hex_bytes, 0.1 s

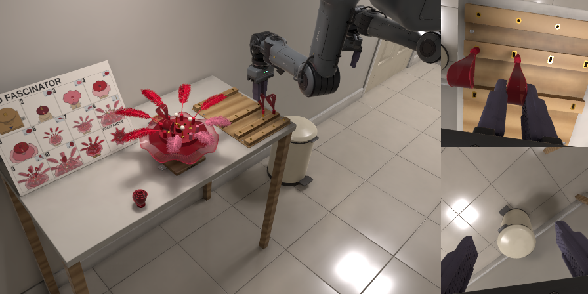R 544 741 1474, 0 100 0, -97 0 -23, 94. L 191 787 1277, 7 100 -6, -76 1 -65, 21. Base. Camera 1703, 3 63 77, 100 -5 0

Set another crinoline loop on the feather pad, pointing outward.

80080080080080080000083E8BC76A7FC80298BCC2800800800
